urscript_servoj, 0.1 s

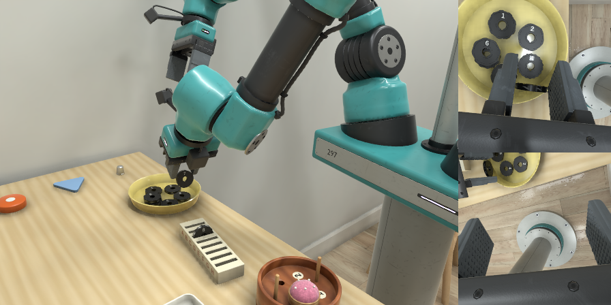R joints 2 12 133 -14 13 -172, 489 -298 225, 39 26 -89, 5 -96 -26, 94. L joints -19 56 109 -135 -18 -116, 563 -155 78, -2 -54 -84, -100 3 1, 33. Camera 855 498 399, -48 -79 -38, -86 51 3
servoj([0.0264, 0.2075, 2.3168, -0.2405, 0.2252, -3.0097]) # right
rq_move(0) # right
servoj([-0.3332, 0.9708, 1.8967, -2.3555, -0.3108, -2.0191]) # left
rq_move(165) # left

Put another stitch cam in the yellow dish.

servoj([-0.3324, 0.9918, 1.8962, -2.3331, -0.2920, -2.0460]) # left
rq_move(173) # left
